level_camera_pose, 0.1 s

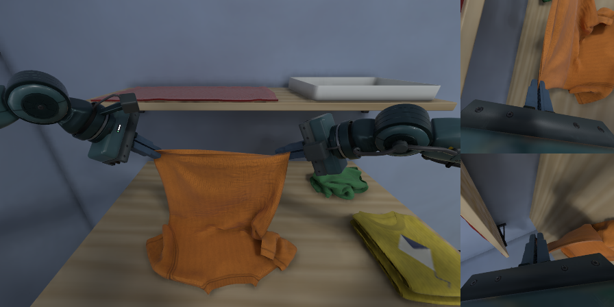R 124 199 378, -62 50 61, 37 87 -34, 3. L -180 197 377, 44 71 55, -1 62 -79, 3. Base. Head 0 28. Camera 1221, 0 47 88, 100 0 0
R531550344438550561537587466003 L455549344544571555499562421003 B500500500 E500500

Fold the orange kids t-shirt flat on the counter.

R531554348438550561537586466003 L455553348544570557499564423000 E500501
